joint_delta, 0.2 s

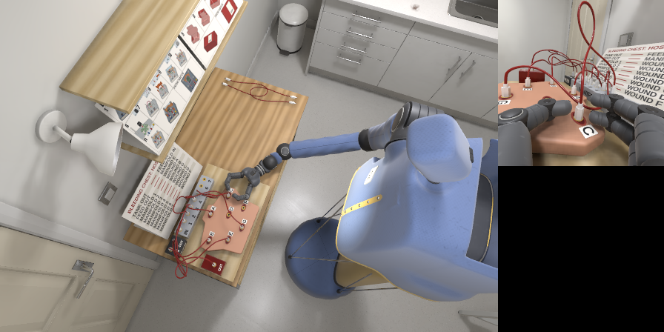R joints 0 25 -27 95 -29 16 100, 664 24 891, 50 86 0, 86 -50 9, 27, tips 0 -26 159, 15 23 160, -15 24 160. Torso joints 916. Base. Camera 389 439 2438, 14 -35 -93, -93 -37 0

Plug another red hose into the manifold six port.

R473528520525497516509499t500501500i500500500m500500500 B500500500
